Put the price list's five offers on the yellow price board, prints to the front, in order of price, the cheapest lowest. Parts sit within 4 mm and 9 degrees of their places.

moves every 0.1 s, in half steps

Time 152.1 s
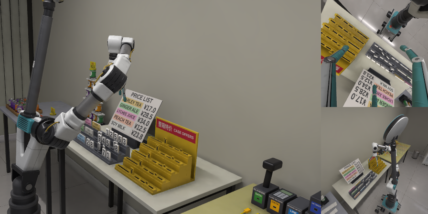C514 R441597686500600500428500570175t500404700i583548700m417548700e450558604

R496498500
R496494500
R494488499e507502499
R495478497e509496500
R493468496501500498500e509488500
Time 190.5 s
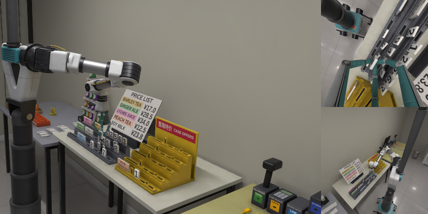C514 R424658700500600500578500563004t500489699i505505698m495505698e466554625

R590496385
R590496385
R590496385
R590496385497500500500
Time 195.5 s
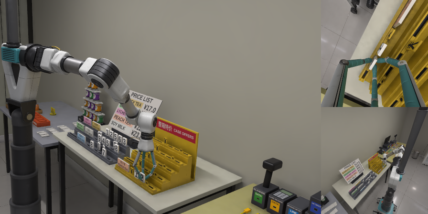C514 R489682619496600499577504563019t500483699i514508698m487508699e446547569

R497490500i508504502
R497476500t500498500i502501500m497501500
R496462502
R488446519
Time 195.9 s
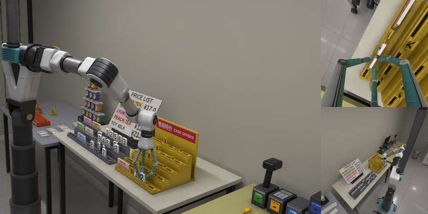C514 R489680619496600498577504563029t500479699i518510699m482510699e445546568

R477436540
R464438570
R452446596
R443458615501500498500
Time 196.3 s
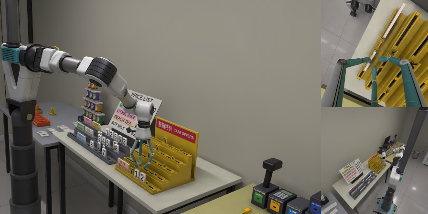C514 R484670630496600499577504563029t500479699i518510699m482510699e444545566

R439464622
R438470627
R437472628501500498500
R437472628
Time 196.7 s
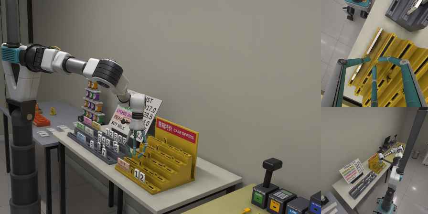C514 R475665650497600499577503563029t500479699i518510699m482510699e449548574

R436472627
R436472627501500498500
R436472627e544514587
R436472627
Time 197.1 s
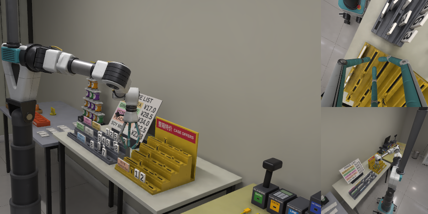C514 R465661671498600499577502563029t500479699i518510699m482510699e456551586

R438470627501500498500
R437470625
R436472627501500498500
R436472627501500498500
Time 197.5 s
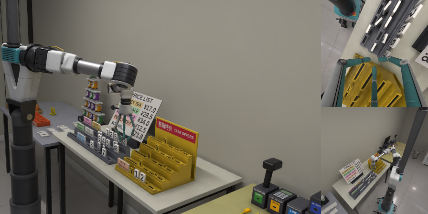C514 R456657691499600499577501563029t500479699i518510699m482510699e463553603

R436474627
R437474625501500498500e516506618
R439480619e509506620
R444490606e504506604
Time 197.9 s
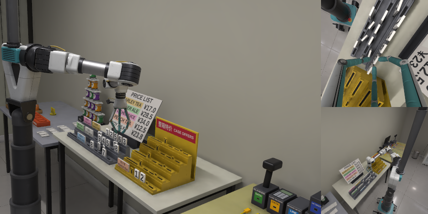C514 R447654711500600499577501563029t500479699i518510699m482510699e466555623

R454506586501500498500e499510587
R469516557
R483522529
R493518510
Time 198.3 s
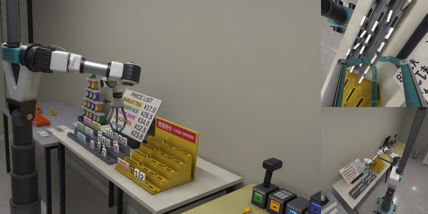C514 R442656720500600500578500563029t500479699i518510699m482510699e465556635

hold
R496504499
hold
hold
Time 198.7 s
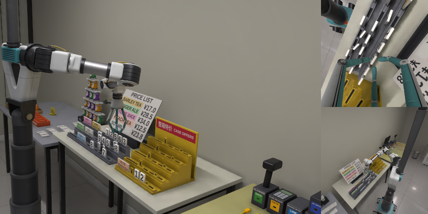C514 R442658720500600500577500563029t500479699i518510699m482510699e465557636

hold
hold
hold
R498496499
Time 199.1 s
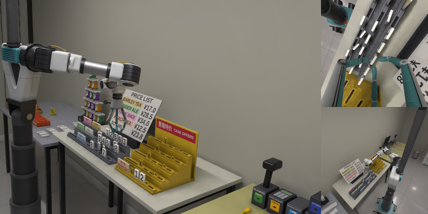C514 R442658720500600500577500563029t500479699i518510699m482510699e465557636

hold
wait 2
R498508499
R500518500
R498532499500502500500
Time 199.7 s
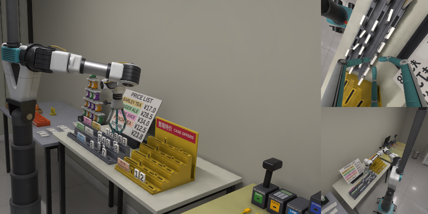C514 R442658720500600500577500563029t500479699i518510699m482510699e465558636

R498540499t500502500i499499500m502499500
R498538499t500504500i497498500m504498500
R497528500t500504500
R497514500t500504500i497498500m504498500
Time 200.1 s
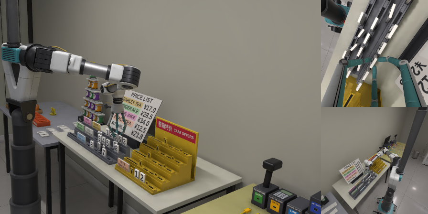C514 R443664720500600500578500563023t500482699i516509699m485509699e465560637

Rt500504500i497498500m504498500
Rt500504500i497498500m504498500
Rt500504500i497498500m504498500
Rt500504500i497499500m504498500
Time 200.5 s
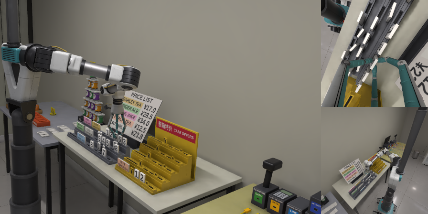C514 R443666720500600500578500563013t500487699i512506699m490506699e465561637

R497494500t500499500i496498500m504497500
R497482500i501501500m504497500
R497464500i502501500m505496500
R498440499t500506499i496498499m503498499
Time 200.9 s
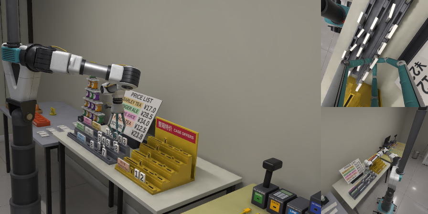C514 R443664720500600500578500563011t500486700i511507699m494504700e465560636

R498418496t500511497i490494497m506496496e507458480
R504398485t500514495i485491494m511492493
R513388470t500512496i491492496
R527408438t500511496m509490495
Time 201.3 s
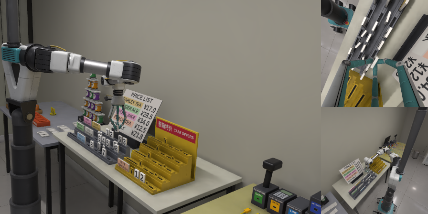C514 R444650718500600500578499562004t500489699i506505698m496505698e466553632

R543438407t500510497i493492497
R555474386499500502500m508490496
R560498375
R562512373i490493495m510492495
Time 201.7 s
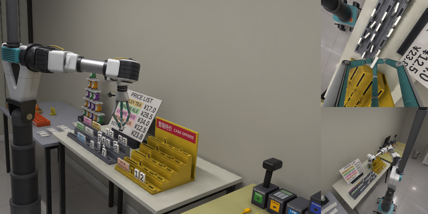C514 R452643702500600501578500563004t500488699i506505698m496504698e465550614

R560520372
R560522372497500500500
R561522371
R563522372
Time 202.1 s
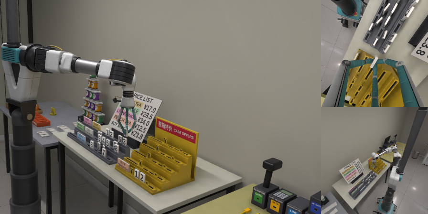C514 R461646685499600500578501563004t500488699i505505698m496504698e460550594

R563522372
R563522372
R563522372
R562522373
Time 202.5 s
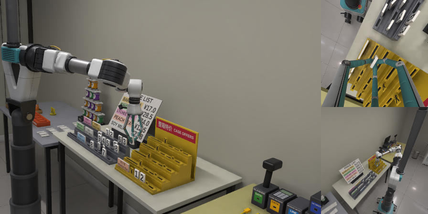C514 R472650662499600500578501563004t500488699i505505698m496504698e452548578

R563522372
R562522373
R563522372
R562522373
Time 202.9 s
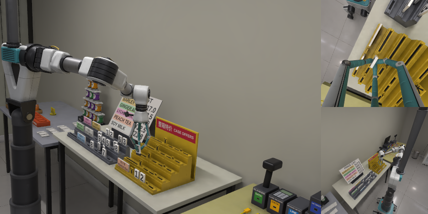C514 R483655642499600500578501563004t500488699i505505698m496504698e444545567

R561522371497498500500
R562522373
R562526373
R557538380
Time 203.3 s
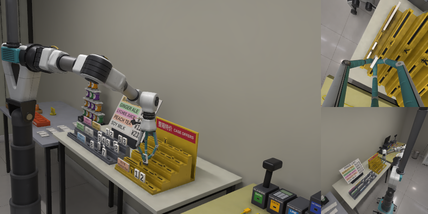C514 R493659622498600499577502563004t500488699i505505698m496504698e440542562

R551552390
R536566420
R523572450
R511564476
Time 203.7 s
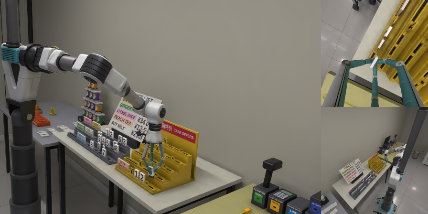C514 R500667608498600499577502563004t500489699i505505698m496504698e440542562

R503548490
R498528496
hold
hold
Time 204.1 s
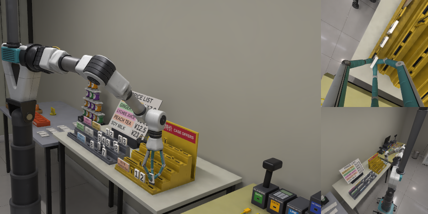C514 R501675606499600499577502563004t500488699i505505698m496504698e443544565

hold
hold
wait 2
R495496504
hold
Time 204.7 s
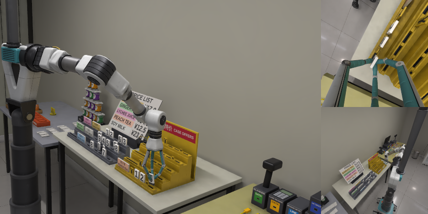C514 R501675606499600499577502563004t500488699i505505698m496504698e443544565

hold
hold
hold
R499500494507500508500
R502504491513500515500
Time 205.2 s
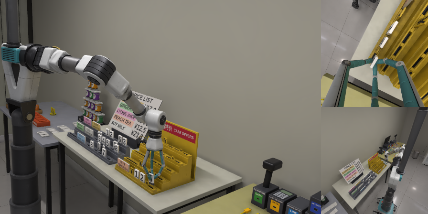C514 R501675606498600499577502563004t500488699i505505698m496504698e443544565

R503506490517500518500
R502508494516500515500
R501508496511500511500
R500508497
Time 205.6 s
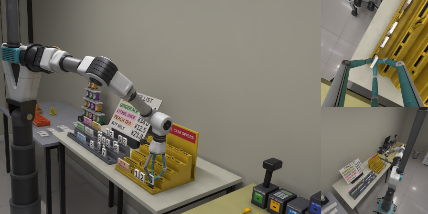C514 R501677605489599508577504563004t500488699i505505698m496504698e445545567

R497510498
R496512499
R496514499
R496514499
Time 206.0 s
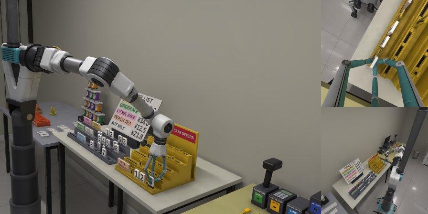C514 R501679605488599509577504564004t500488699i505505698m496504698e446546569

R497514500
R496512502
hold
hold
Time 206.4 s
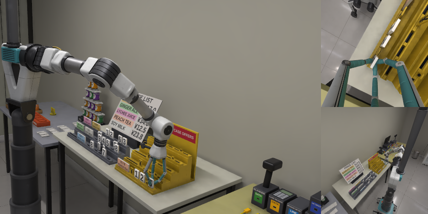C514 R501681605488599509577504564004t500489699i505505698m496504698e447547570

hold
Rt500510496i491493496
R496498499t500506497i496496498m504495497
Rt500497499i505502500m494501500
R496496499t500492501i512505502m487505502
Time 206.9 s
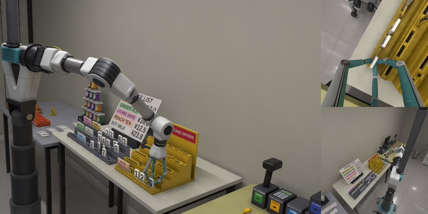C514 R501682605488599509577504564006t500487698i506505697m495505698e447547570

R496494499t500492501i512506502m486506502
R497488500
R497474500i502501500m498502500
R495458504
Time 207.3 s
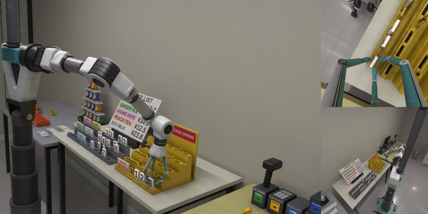C514 R501680605488599509577504563029t500479699i518510699m482511700e446546569

R487438517
R473424535m500499500
R457426566
R440438592
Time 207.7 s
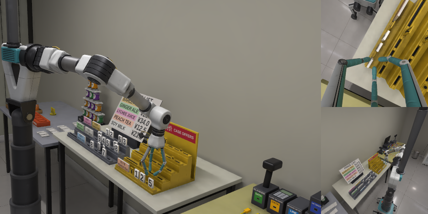C514 R498670610488599509577504563029t500479699i518510699m482510700e442543565

R428456614498500499500
R422470624
R420478628500500497500
R419482629500500497500
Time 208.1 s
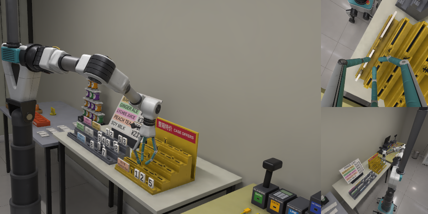C514 R487665628489599508577504563029t500479699i518510699m482510700e443542565

R419482629500500497500
R418484631498500496500
R418484631
R418484631
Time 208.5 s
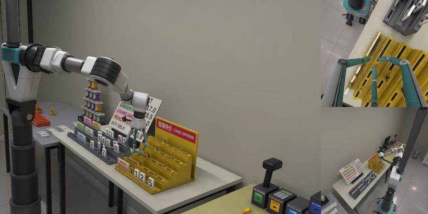C514 R475663648491599506577503563029t500479699i518510699m482510700e447545571

R418484631500500497500
R419484629
R419484629498500496500e547532586
R419484629
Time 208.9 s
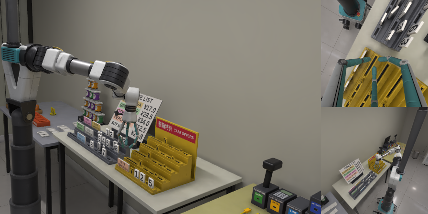C514 R463661669492600506577503563029t500479699i518510699m482510700e455551582

R419482629498500496500
R417484628
R417484628498500496500
R417484628e530528629
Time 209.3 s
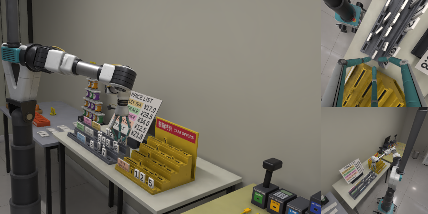C514 R449658692494600504577502563029t500479699i518510699m482510700e461556600

R419484629498500496500
R419484629
R419484629500500497500
R419484629498500496500
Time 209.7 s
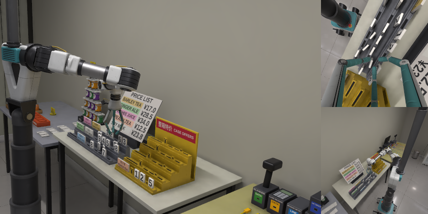C514 R437656713496600503577501563029t500479699i518510699m482510700e465561623

R416484630e491516647
R416484630
R417484628498500496500
R417484628
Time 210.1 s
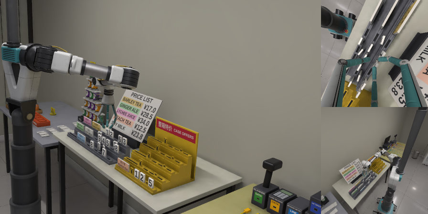C514 R426655731497600501577501563029t500479699i518510699m482510700e463563647

R417484628e456508640
R417484628500500497500e447502638
R418486626
R422490625500500497500
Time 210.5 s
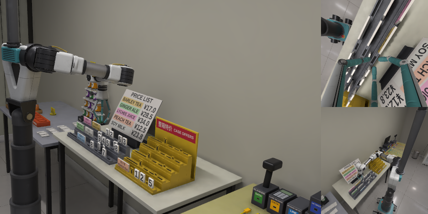C514 R412652754499600500577501563029t500479699i518510699m482510700e454564670

R429500609
R441512591
R461522558
R477526530
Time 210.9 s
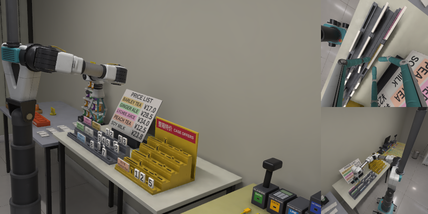C514 R404655768499600500577501563029t500479699i518510699m482510700e444566686

R492520511
R496512502
hold
hold
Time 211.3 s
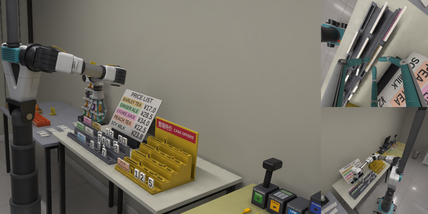C514 R403657768500600500577500563029t500479699i518510699m482510700e443568687

hold
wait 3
R500498497
hold
hold
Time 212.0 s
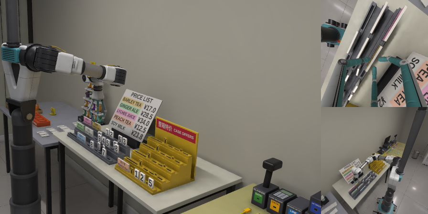C514 R404657768500600500577500563029t500479699i518510699m482510700e443568686

hold
R496498499
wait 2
R496508499
R494520501498502499500
R496534502
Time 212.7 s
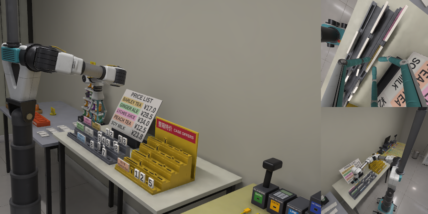C514 R403658768500600500577500563029t500479699i518510699m482510700e443569687

R496542502t500503500i498499500m503499500e490514507
R497540500t500505500i496498500m505498500e493514502
R498530499t500505500i496498500m505498500
Rt500505500i496498500m505497500
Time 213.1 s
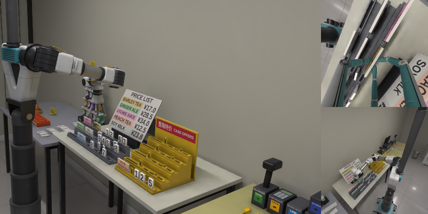C514 R403664768500600500578500563020t500484699i514508699m486508700e441571688

Rt500505500i496498500m504497500
Rt500505500i496498500m505497500
Rt500501500i496497500m505497500
Ri496497500m505497500
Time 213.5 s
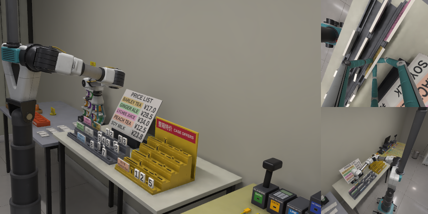C514 R403665768500600500578500563011t500488700i510506700m491506700e441572687

Ri501500500m505496499
Rm506496499
Rt500506498i495496498m506496497
Rt500510497i488493496m510493495
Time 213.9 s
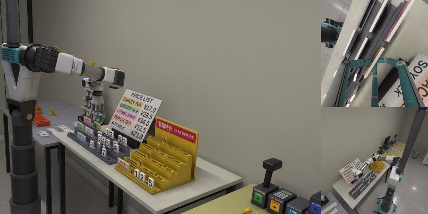C514 R403665768500600500578500563007t500487700i509505699m495505700e441572687

Rt500513495i485491494m513491493
Ri489493495m512491494
R497494500t500512496
R497480500i490492495m511490494
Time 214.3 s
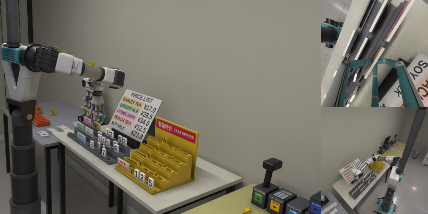C514 R403666768500600500578500563004t500489699i506505699m497505699e441572687

R497464500
R498440499
R499418494
R514404475
